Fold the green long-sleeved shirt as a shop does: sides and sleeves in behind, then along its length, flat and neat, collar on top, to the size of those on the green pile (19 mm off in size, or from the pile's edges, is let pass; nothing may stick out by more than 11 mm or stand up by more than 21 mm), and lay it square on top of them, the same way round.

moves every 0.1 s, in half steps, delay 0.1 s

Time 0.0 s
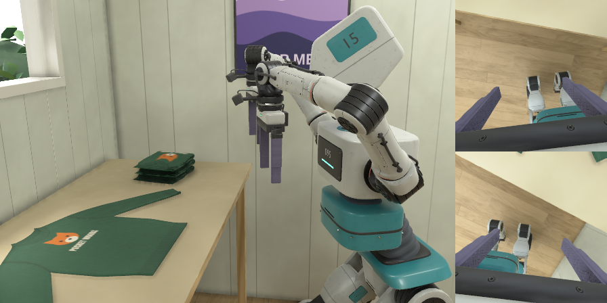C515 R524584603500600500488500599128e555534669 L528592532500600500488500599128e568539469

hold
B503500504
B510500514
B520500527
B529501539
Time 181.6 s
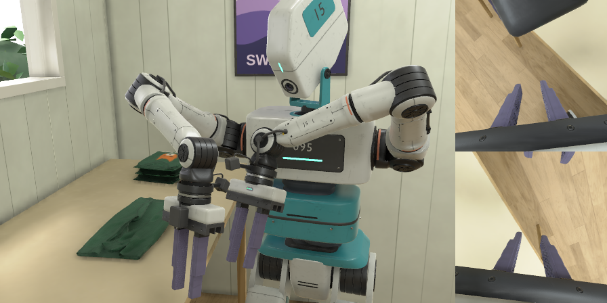C515 R479621437489598482570495429039e453534514 L505621463474591468430505571039e587529461

B491500502
L502500500 B482500504
B472500508
B462500511
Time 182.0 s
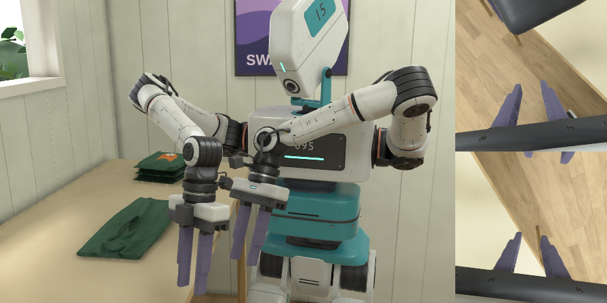C515 R482621441489598482571495430039e454534517 L508621467475591468429505571039e589530465

B453499512
B447499514
B442499516
B438499517
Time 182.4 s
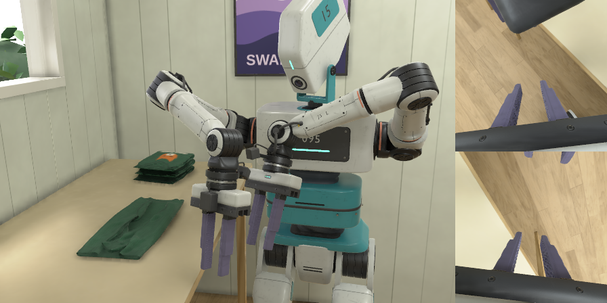C515 R492621456490598481573495432039e462534531 L517621483476591467427505568039e599530485

B435499517
B434499518
B435499518
B438499517
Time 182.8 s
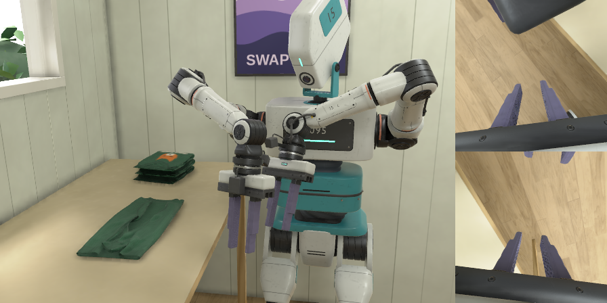C515 R507621480491598481577495436039e473534553 L530621508477591466423505564039e612529514

B442499515
B447499514
B454500513
B462500511
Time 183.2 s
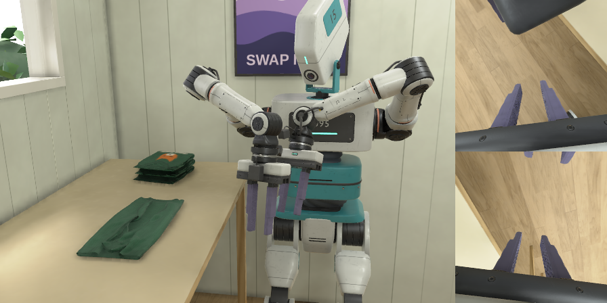C515 R520620505492598480580494440039e481534574 L542620534479591465420505560039e623529542

B471500508
B480500505
B490500502
B498500498
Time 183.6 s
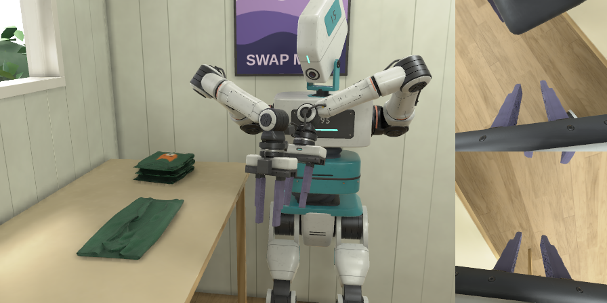C515 R525620515492598480581494442039e486534585 L546620545480591464419505558039e628529556

B501500490
B501500480
B501500471
L498500502 B502500462
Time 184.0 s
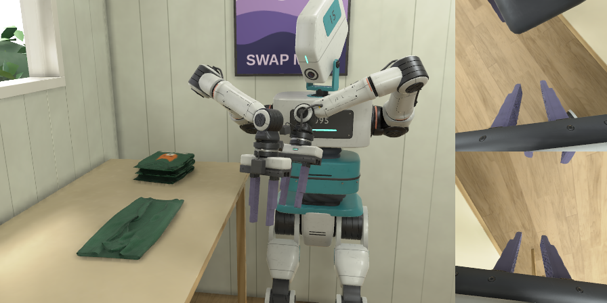C515 R521621516492598480580495440039e484534588 L543621546479591465421505561039e625529555

B502500453
R498500502 B503499446
B503499439
B503500433
